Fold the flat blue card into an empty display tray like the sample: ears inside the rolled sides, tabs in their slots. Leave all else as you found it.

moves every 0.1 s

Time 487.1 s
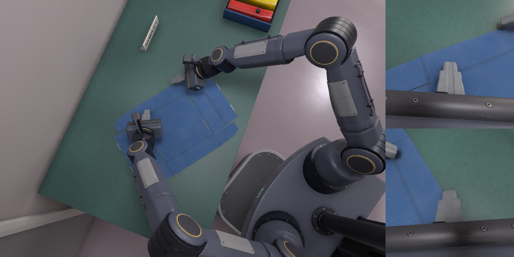C579 R478741340427568494491499600000e577647329 L455740313493567574600500509000e489647221

R501499498 L500497499
R501496498 L501490499499501500500
R500492498500496500500 L504480500499505500500
R499487499501491501500 L508475498499509500500
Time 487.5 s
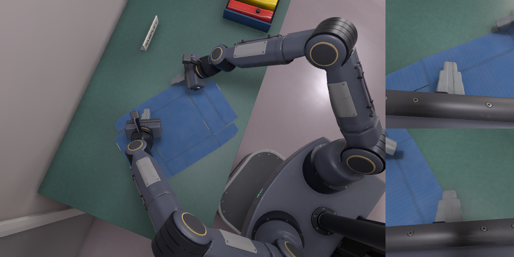C579 R478739340427568491488500599000e576646328 L456735313497568573600500504000e492644222

R498485498501487502500 L518477494500513500500
R496484496501484502500 L528482490500516500500
R495485495501482502500 L534489487500517500500
R494487492501482502500 L536496487499518500500
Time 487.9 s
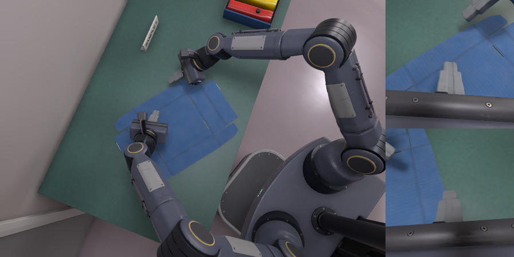C579 R476733338429566475465498594000e575646327 L467729308512569572598500483000e495638218

R493490490500482502500 L538500487499518500500
R491493489500483502500 L538500487500518500500
R490495488501482502500 L539501486500518500500
R490498487501482502500 L537501486500518500500
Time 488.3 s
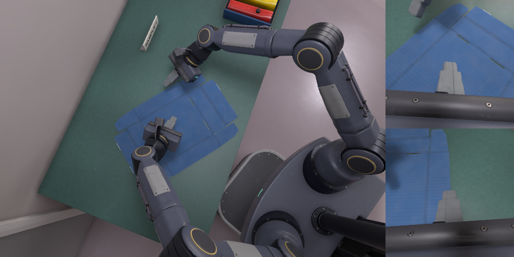C579 R472730334436565459443496582000e571651327 L482730303530569566591501459000e496636215

R491499488501482502500 L533500487500518500500
R493500490501483502500 L528500489499518500500
R496500492501485502500 L521500492499515500500
R498500494500488501500 L516500494500512500500
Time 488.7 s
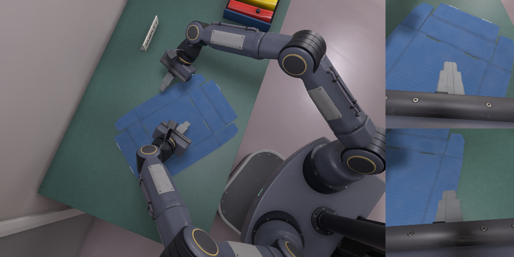C579 R469731330445564446426493567000e565660328 L492730299544570557579501439000e496636215

R499500496 L509499496500507500500
L504499498
R501499499
hold
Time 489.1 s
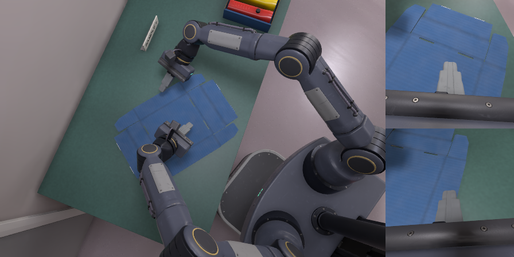C579 R469731330447564444424494564000e564662328 L494730298546570555576500436000e496636216

L498500501
L489500503500497500500
L479499505501494500500
L468499507502490500500
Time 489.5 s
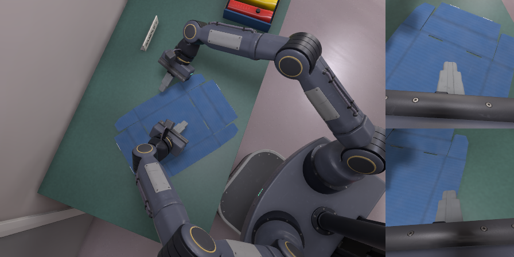C579 R469731330447564444424494565000e564662328 L488730300543569558580501440000e495637216

L461499508502488500500
L455500510502487500500
L450499512502487501500
L446499512502487501500
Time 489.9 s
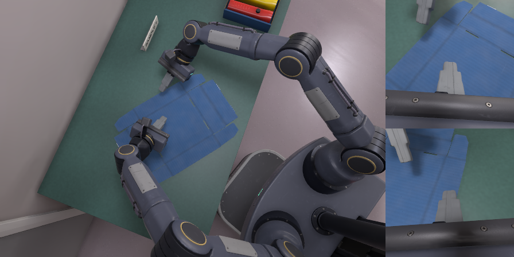C579 R469731330447564444424494565000e564662328 L469730305532568567589502455000e492642218

L444499512502486501500
L446499512502487501500
L447499513502487501500
L446501512502486501500
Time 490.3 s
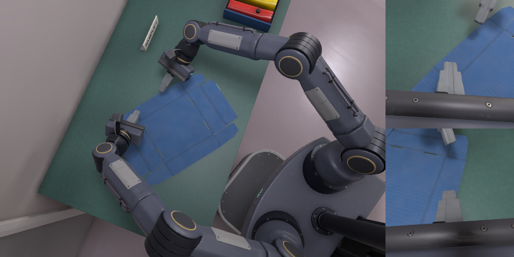C579 R469731330447564444424494565000e564662328 L446730310518566573596504472000e487650222

L449505511502486501500
L459513507502487501500
L471520503502487501500
L483522500502488501500
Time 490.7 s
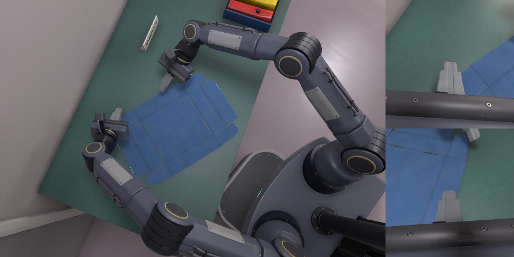C579 R469731330447564444424494565000e564662328 L430736313504564576599505491000e483660225

L492517499501491501500
L499512499501495500500
L501508499
L503504497
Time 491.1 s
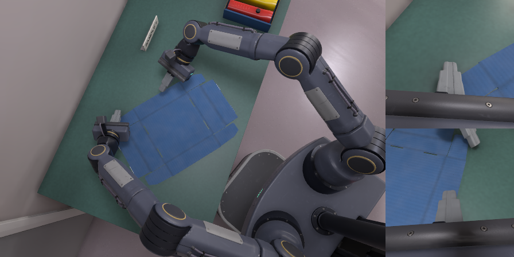C579 R469731330447564444424493565000e564662328 L429741313499563578600505497000e482662225

L505502494
L507502490499502500500
L509502487498503500500
L511502484498505500500
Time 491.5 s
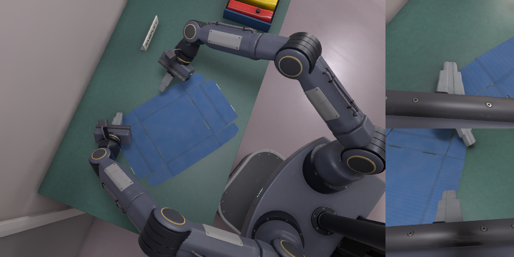C579 R469731330447564444424494565000e564662328 L431741310500563578600506495000e481660222

L514503480498506500500
L518503474498507500500
L521503471497509500500
L522503468497510500500
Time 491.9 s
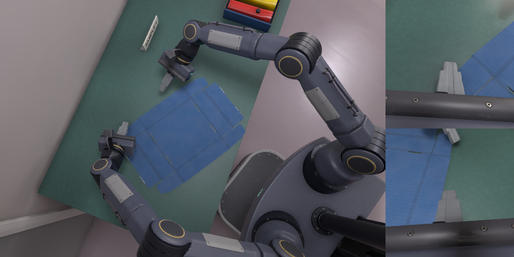C579 R469731330447564444424494565000e564662328 L437740300508565576599506485000e482656216

L521503469497509500500
L519503472498508500500
L516503477498507500500
L513503483498506500500
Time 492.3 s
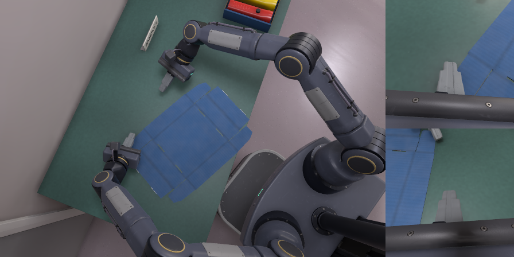C579 R469731330447564444424494565000e564662328 L443741291514566574597507476000e482652210

L510501487498504500500
R501499498 L507494492
R501499496 L506485496499502500500
R500499494500499501500 L511475501499504500500
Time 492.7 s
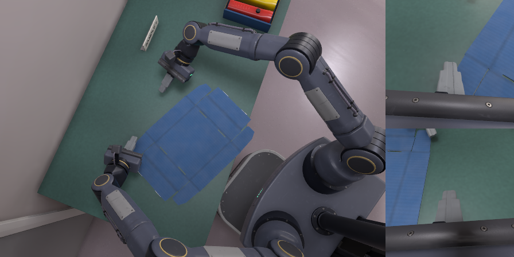C579 R469731329447564444424494564000e564662328 L445737288516567573596506472000e484649208

R501499493 L519473502499506500500
R501499491 L534480501498508499500
R501499490 L546488500498510499500e515481502
R501499490 L554495500498511499500
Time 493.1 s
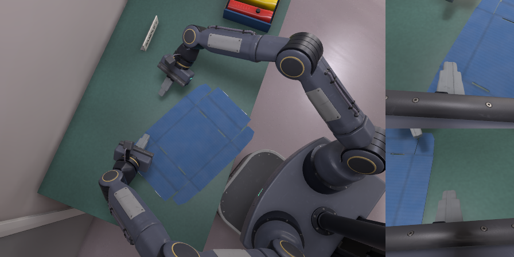C579 R469731325447563444423493564000e564661327 L460730289525568568592505461000e490641208

R501499490 L554498500499511499500
R501499490501499500500 L555499500499511498500
R501500490 L553500499498511498500
R501500491 L548500499498511499500
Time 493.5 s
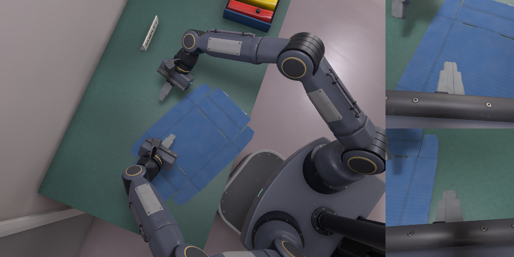C579 R468731321448564444423493563000e564659326 L482730288537569562585502447000e495635208

R501499492 L540499500499511499500
R501499494 L531499500499510499500
R500499496 L523500500499508499500
L512500499
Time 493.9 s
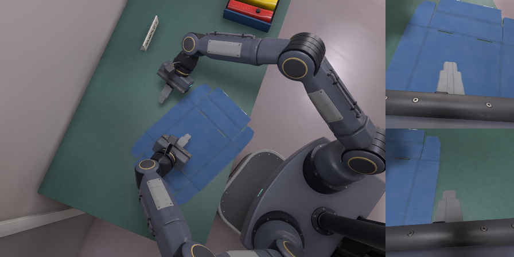C579 R468731319448564444423493563000e564658325 L493730288545569556578500437000e497633209

R501499498 L505500499
hold
hold
R508508495500504500500 L500508490496504503500
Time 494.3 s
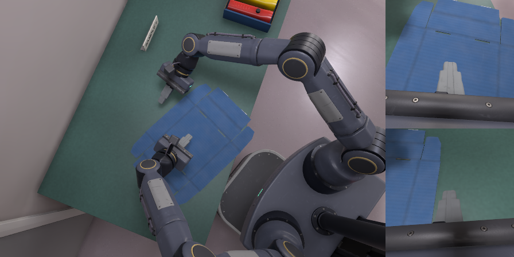C579 R468731319448564444423493563000e564658325 L493730288545570556578500437000e497633209

R513516491500507500500 L498517482492508507500
R512520492500509500500 L499522484490510509500
R506519496500509500500 L500521492490509509500
R503515499 L501516498494506506500
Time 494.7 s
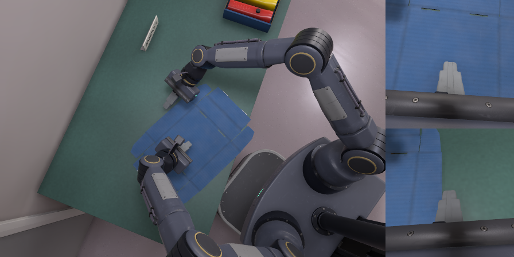C579 R472739316441564450431493572000e567655326 L493739283543581540569500427000e498634214

R502509499500502500500 L501510499
R504504496 L501507499
R506500494 L501506499
R505498495
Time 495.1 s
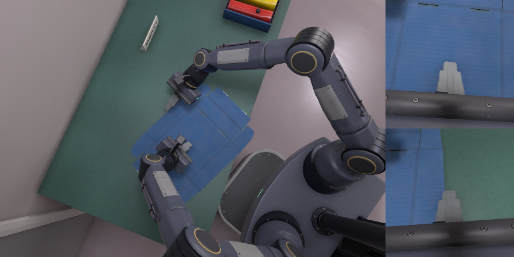C579 R473740315440564451432492573000e568655327 L493741283542581540568501427000e497635216

R503497497
R503493497 L501506499
R504489496
R505486495
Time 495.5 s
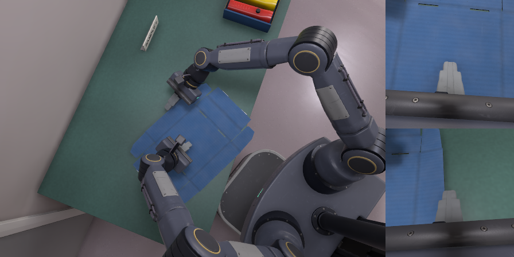C579 R473738315440564452432492573000e569653326 L493741283543581540568500427000e497635216

R505486495
R500495500
R495506505
R495513505
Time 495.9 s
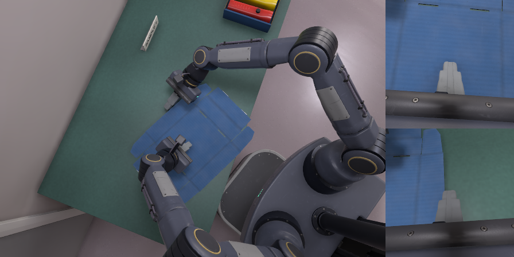C579 R473737316441564451432493573000e568653326 L493741283542581540568501427000e497635216

R499514502
R503508497
R506501495
R505494495
